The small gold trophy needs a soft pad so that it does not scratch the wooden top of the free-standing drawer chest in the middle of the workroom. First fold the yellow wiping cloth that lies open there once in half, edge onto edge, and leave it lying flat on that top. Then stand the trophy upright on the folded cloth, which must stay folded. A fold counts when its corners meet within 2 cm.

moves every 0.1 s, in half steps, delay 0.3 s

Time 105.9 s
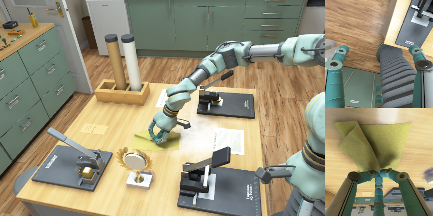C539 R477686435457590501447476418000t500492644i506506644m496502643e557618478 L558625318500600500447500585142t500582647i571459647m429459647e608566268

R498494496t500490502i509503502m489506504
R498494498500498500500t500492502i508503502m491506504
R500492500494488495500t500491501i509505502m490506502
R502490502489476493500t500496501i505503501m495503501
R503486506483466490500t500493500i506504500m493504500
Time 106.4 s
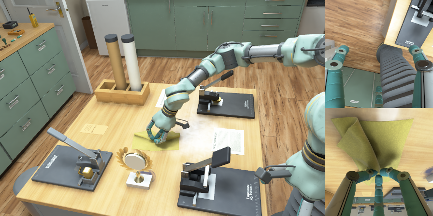C539 R476686434457590501448476418014t500484646i513507646m488507646e556619477 L558625318500600500447500585142t500582647i571459647m429459647e608566268

R505484509481460488500t500497500i503502500m496502500
R505484511481460488500t500494500i506503500m494503500
R505484511481458488500t500497500i504502500m497502500
R505486511479460488500t500494500i506503500m495503500
R507486511479458488500t500496500i503502500
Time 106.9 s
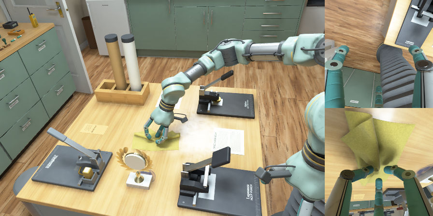C539 R476685435465592484463471412030t500477647i520511646m480512646e557616479 L558625318500600500447500585142t500582647i571459647m429459647e608566268

R507488509479458488500t500494500i505503500m494503500
R507488509479458488500i503502500m496502500
R507488507479458488500t500494500i505503500m495503500
R509490507479458488500t500497500
R510492505479458490500t500496500i504502500m497502500
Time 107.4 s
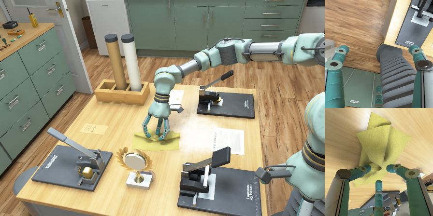C539 R477683437481591464485461409046t500469647i526515646m473515646e556616478 L558625318500600500447500585142t500582647i571459647m429459647e608566268

R510494505481458490500t500498500m498501500
R510496505483462490500
R508498505485466490500
R508496501487470493500
R509494493490476495500
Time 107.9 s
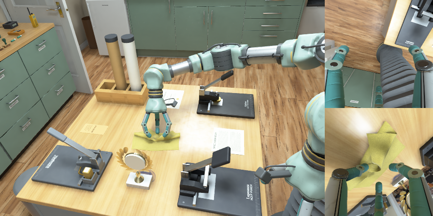C539 R479682438500586449506449414055t500464647i531518646m469518647e548618468 L558625318500600500447500585142t500582647i571459647m429459647e608566268

R512494485494480497500
R520496478498478500500
R531500471500474500500
R539500472500476500500
R543498474
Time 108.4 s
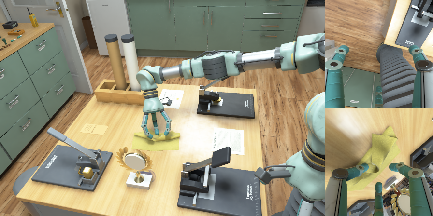C539 R479682437513582444518443420056t500464647i531518647m469518647e539616453 L558625318500600500447500585142t500582647i571459647m429459647e608566268

R543494476
R544490478
R541486476
R537482471
R532486465 L504498498
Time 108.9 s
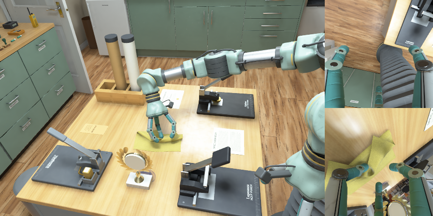C539 R486683432519582446527443422056t500464647i531518647m469518647e545618462 L558625318500600500447500585142t500582647i571459647m429459647e608565268

R526494460500502500500
R520502458500510500500
R514506457500522500500
R508504457500532500500
R504498458500536500500
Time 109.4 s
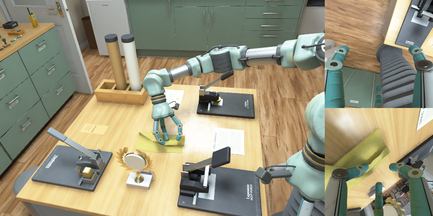C539 R491681426518582446526443422056t500464647i531518647m469518647e550618469 L558625318500600500447500585142t500582647i571459647m429459647e608566268

R502490458500538500500
R498484464498538502500
R492478477498538502500
R484474496498540502500
R478476524500542500500
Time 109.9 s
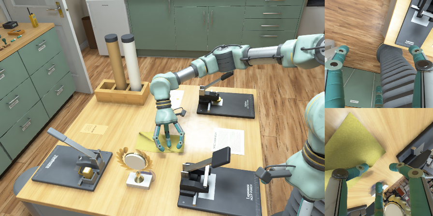C539 R491682418505582443507443418056t500464647i531518647m469518647e554620474 L558625318500600500447500585142t500582647i571459647m429459647e608566268

R473482548500546500500
R470492563500550500500
R469498569500550500500
R479500554500536500500
R489498533500522500500
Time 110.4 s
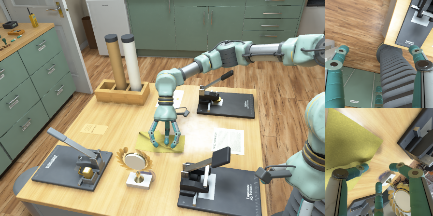C539 R486678422488582444483443420056t500464647i531518647m469518647e558617480 L558625318500600500447500585142t500582647i571459647m429459647e608566268

hold
hold
hold
hold
R508500501500512502500
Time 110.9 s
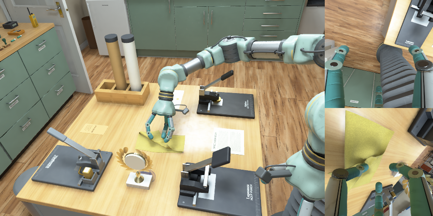C539 R482679429480582447470443424056t500464647i531518647m469518647e560615482 L558625318500600500447500585142t500582647i571459647m429459647e608566268

R512504503500524502500
R518506506500534502500
R518506506500538502500
R516508506500542500500
R510512501500544500500
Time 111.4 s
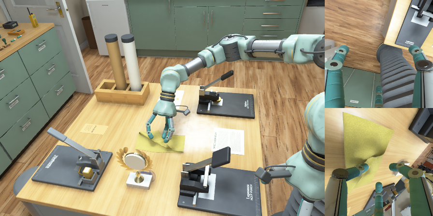C539 R483680430474582449463443427056t500464647i531518647m469518647e562613485 L558625318500600500447500585142t500582647i571459647m429459647e608566268

R496512498500546500500
R480508494500546500500
R466502495498542500500
R458498498498534502500
R457496504500522502500
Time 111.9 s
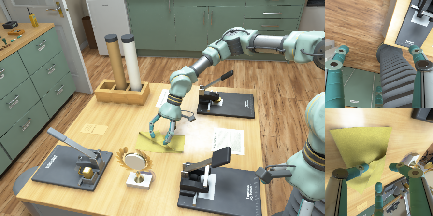C539 R483682430460582459444443440056t500464647i531518647m469518647e564610487 L558625318500600500447500585142t500582647i571459647m429459647e608566268

R457496508
R457494510
R457494508500502500500
R459492506
R462490500
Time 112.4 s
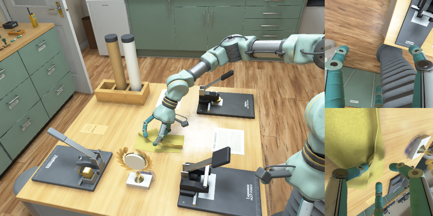C539 R473683431454582465435443450056t500464647i531518647m469518647e562616483 L558625318500600500447500585142t500582647i571459647m429459647e608566268

R467486493
R471484485
R474488479
R478496476
R481504470
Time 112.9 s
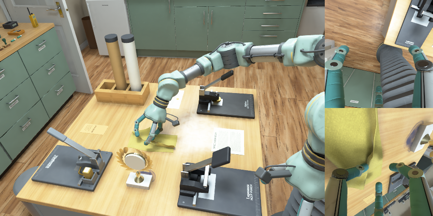C539 R465681431454582465435443450056t500464647i531518647m469518647e557620477 L558625318500600500447500585142t500582647i571459647m429459647e608566268

R485506466
R487502465
R492498463
R493490465
R495484465
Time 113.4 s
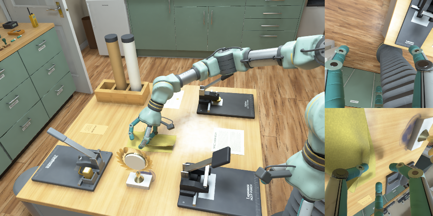C539 R461682425454582465435443450056t500464647i531518647m469518647e554623471 L558625318500600500447500585142t500582647i571459647m429459647e608566268

R498484476
hold
hold
hold
R504496498
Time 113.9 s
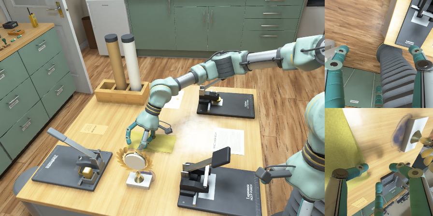C539 R459681420454582466435443450056t500464647i531518647m469518647e551624468 L558625318500600500447500585142t500582647i571459647m429459647e608565268

hold
R504492498t500498500i502501500m498501500
R505474494504496498500
R503448492510490497500
R503414486519482494500
R504388482525476492500
R504370478527472491500
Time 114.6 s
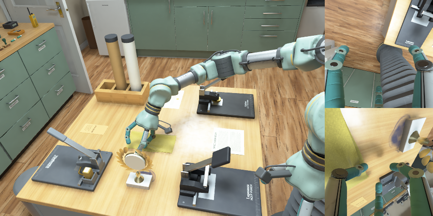C539 R459678419455583466436444448059t500462647i533519647m468519647e551622468 L558625318500600500447500585142t500582647i571459647m429459647e608566268

R505362474529472489500
R503360468531470489500
R504366460533470487500
R507378448533468487500
R508394435533468487500
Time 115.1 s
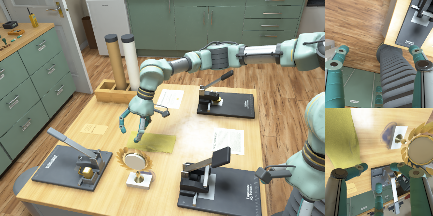C539 R460655415466591475444459428060t500462647i533519647m467519647e542610463 L558625318500600500447500585142t500582647i571459647m429459647e608565268

R510418415533468489500
R512442397533468489500
R512468383533468489500
R512486379531470489500e468450354 Le496504504
R512494395527476493500
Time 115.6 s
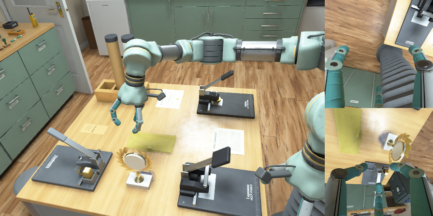C539 R461637402478597490459481411060t500462647i533519647m467519647e532596445 L558625318500600500447500585142t500582647i571459647m429459647e608565268

R510496419521482494500
R509496451
hold
hold
hold
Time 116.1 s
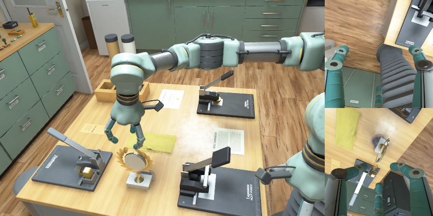C539 R462636383484599504473499404060t500462647i533519647m467519647e528588424 L558625318500600500447500585142t500582647i571459647m429459647e608566268

hold
hold
hold
hold
R506498499
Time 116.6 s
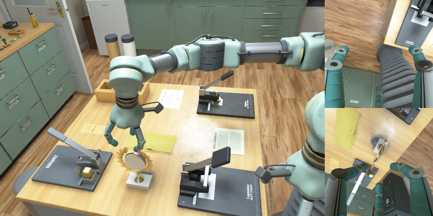C539 R462636383485599504474500403060t500462647i533519647m467519647e528588422 L558625318500600500447500585142t500582647i571459647m429459647e608566268

hold
hold
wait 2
R506518501500494500500
R508542503500490500500t500503500i497499500m502499500
R508574503t500505499i494497499m506497499
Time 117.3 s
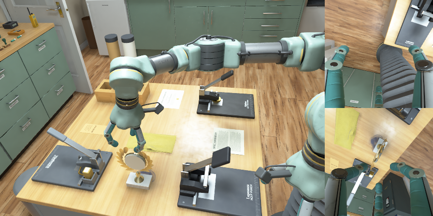C539 R462636382485599504474500403060t500462647i533519647m467519647e528588422 L558625318500600500447500585142t500582647i571459647m429459647e608566268

R508596503t500503500i497499500m503498500
R506602503t500502500i498499500m502499500
R506596505t500507499i492496498m508496498
R505582507t500505500i496498500m504498500
R507564507t500504500i497498500
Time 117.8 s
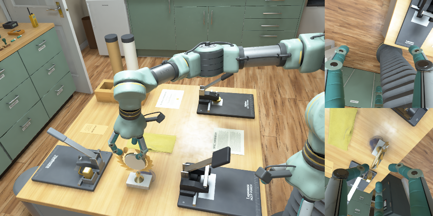C539 R463650383485599503478500402052t500466646i529517646m471517646e528596424 L558625318500600500447500585142t500582647i571459647m429459647e608566268

R508540505t500503501i498499501m502499501
Rt500504501i497498501m503498501
Rt500505500
Rt500506500i496498500m504497500
Rt500506500i496497500m505497500
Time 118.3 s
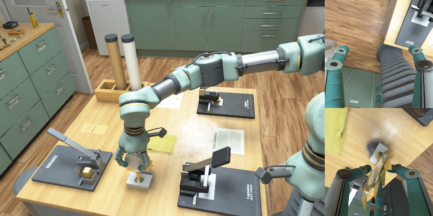C539 R463662384485599503478500402039t500473647i524514646m476514647e529604425 L558625318500600500447500585142t500582647i571459647m429459647e608566268

Rt500505500i496497500m505497500
Rt500505500i496497500m505497500
Rt500506500i495497500m505497500
Rt500505500i495498500m505497500
Rt500501500i495498500m505497500
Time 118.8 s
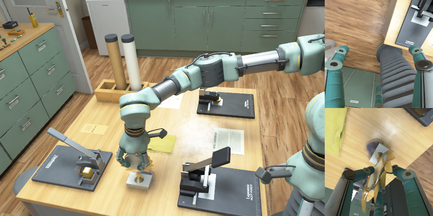C539 R463663384485599503478500402025t500481647i519511647m482510647e529604425 L558625318500600500447500585142t500582647i571459647m429459647e608566268

Ri495497500m505497500
Ri495497499m501500499
Ri495497499
Ri495497499
Ri496497500m499500500
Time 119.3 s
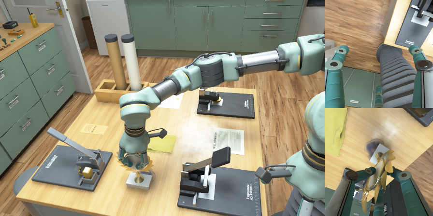C539 R463663384485599503478500402014t500483647i512508647m488507647e529604425 L558625318500600500447500585142t500582647i571459647m429459647e608566268

Ri496497500
hold
R504498500t500508497i492494495m507496497
Rt500514493i486490489m515491491
Rt500518491i481487485m519489488
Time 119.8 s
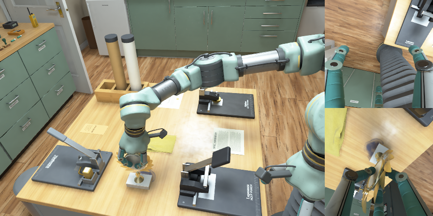C539 R463662384485599503478500402013t500483647i509506648m487508646e529604425 L558625318500600500447500585142t500582647i571459647m429459647e608566268

Rt500517491i484487487m514490490
Rt500517491m512490492
Rm511490492
Ri485486488
hold
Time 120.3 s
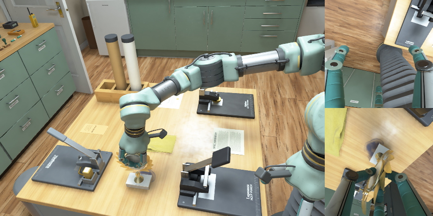C539 R463663384485599503478500402005t500485646i505506645m493506644e529604425 L558625318500600500447500585142t500582647i571459647m429459647e608566268

hold
R504494500
hold
Ri486485488m510489492
hold
Ri484488487m514491490
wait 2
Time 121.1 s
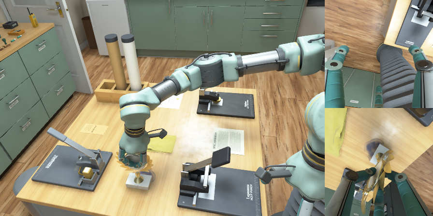C539 R463663384485599503478500402005t500485646i505505645m493505644e529604425 L558625318500600500447500585142t500582647i571459647m429459647e608566268

R504472500
R506450505
R510434525
R515434554
R520450586
R523466609
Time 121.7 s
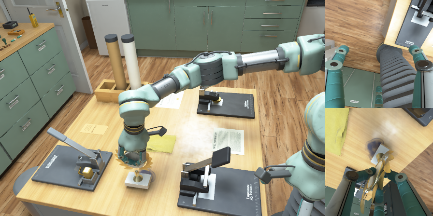C539 R463658385485599503478500402005t500485646i505506645m493506644e529601427 L558625318500600500447500585142t500582647i571459647m429459647e608566268

R524480623
R526486629
R526490629
R526490629
R526492627
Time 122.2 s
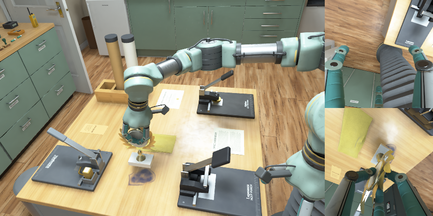C539 R466652405484599503478500402005t500485646i505506645m493506644e533598446 L558625318500600500447500585142t500582647i571459647m429459647e608566268

R524496621
R522514601
R517532572
R512544541
R506546519
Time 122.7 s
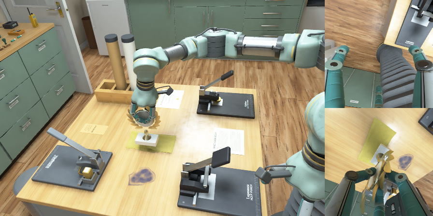C539 R470652429484599503478500402005t500485646i505506645m493506644e541597464 L558625318500600500447500585142t500582647i571459647m429459647e608566268

R505532507
hold
hold
R504496500
hold
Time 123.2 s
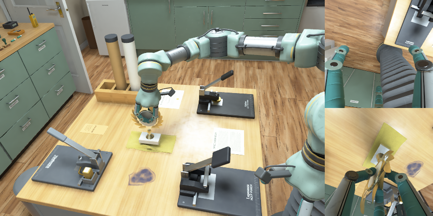C539 R471660435485599503478500402005t500485646i505506645m493506644e543600467 L558625318500600500447500585142t500582647i571459647m429459647e608566268

hold
hold
hold
hold
R502494498
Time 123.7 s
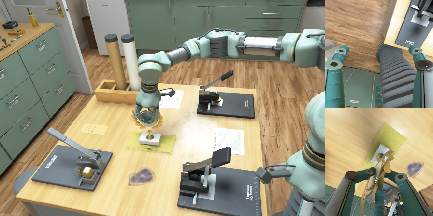C539 R471660435485599503478500402005t500485646i505506645m493506644e543600467 L558625318500600500447500585142t500582647i571459647m429459647e608566268

hold
hold
R504494498
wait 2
R504496498
R504500498
R504504500
R504506500
R504508500
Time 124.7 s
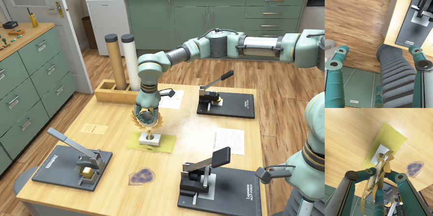C539 R471660435485599503478500402005t500485646i505506645m493506644e543601466 L558625318500600500447500585142t500582647i571459647m429459647e608566268

R504506498i485487487
R504504498
R504494498
hold
hold
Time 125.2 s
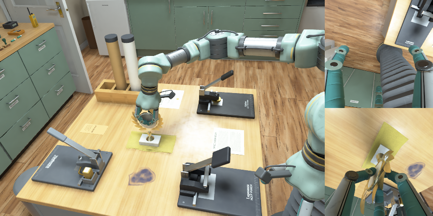C539 R471662435485599503478500402005t500485646i505506645m493506644e543601466 L558625318500600500447500585142t500582647i571459647m429459647e608566268

hold
hold
hold
R504496500t500515492i486488489m512491491
Rt500507497i494494496m506496497
Rt500499500i501500500m499500500
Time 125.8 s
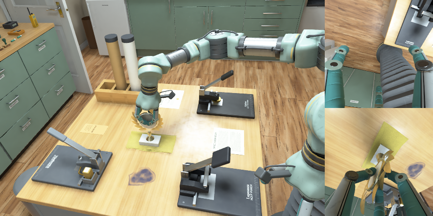C539 R471662435485599503478500402005t500485646i505506645m493506644e543601466 L558625318500600500447500585142t500582647i571459647m429459647e608566268

Rt500498500i501501500m499501500
Rt500497500i502501500m497501500
Rt500497500i503501500m497501500
hold
Rt500500499i503501500
R504496498t500502500i501500500
Rt500498500i508503500m495502501
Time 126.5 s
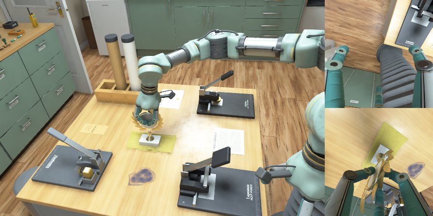C539 R471662435485599503478500402012t500481647i507508645m490508644e543601466 L558625318500600500447500585142t500582647i571459647m429459647e608566268

R504494498t500499500i507502500
R504490498t500494500i511504501m491504502
R504488498t500499500i505501501m494502502
R504486500t500493500i509504501m490504501
R504484500t500498500i503501501m497501501
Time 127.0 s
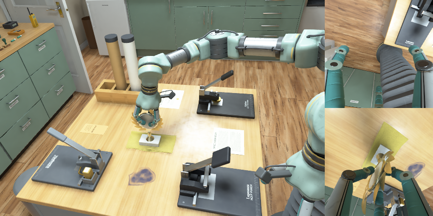C539 R471662434485599503478500402023t500479646i515510646m485510645e543601466 L558625318500600500447500585142t500582647i571459647m429459647e608566268

R504478498t500492500i508504500m493504500
R504474496t500498500i502501500m499501500
R502466496t500493500i507503500m493504500
R502456496t500499500i502501500m498501500
R502444496t500493500i507503500m493503500
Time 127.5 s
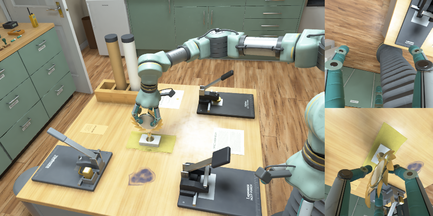C539 R471659434485599503478500402040t500472647i524514647m476514647e543600466 L558625318500600500447500585142t500582647i571459647m429459647e608566268

R502434496t500499500i501501500m499500500
R502422496t500493500i506503500m494503500
R505414494t500499500i501501500m499501500
R504412496t500495500i505503500m495503500
R504414496i503502500
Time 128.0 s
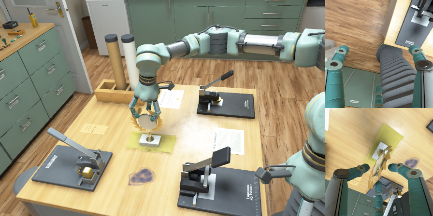C539 R471649434485599503478500402051t500466647i529517647m471517647e542596466 L558625318500600500447500585142t500582647i571459647m429459647e608566268

R502424498
R504438498
R504456498
R504474498
hold
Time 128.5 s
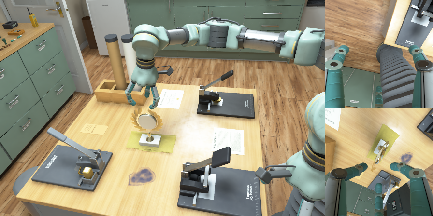C539 R471634433484599503478500402062t500461647i534519647m466519647e541590465 L558625318500600500447500585142t500582647i571459647m429459647e608566268

hold
hold
hold
hold
hold
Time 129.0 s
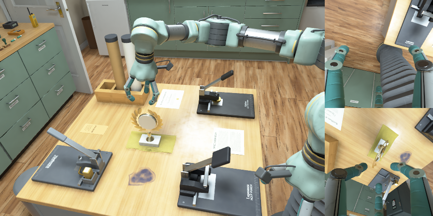C539 R471631433485599503478500402062t500461647i534520647m466520647e541588464 L558625318500600500447500585142t500582647i571459647m429459647e608566268

hold
hold
hold
hold
hold
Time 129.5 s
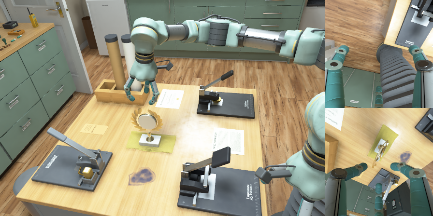C539 R471631433485599503478500402062t500461647i534520647m466520647e541588464 L558625318500600500447500585142t500582647i571459647m429459647e608566268

done
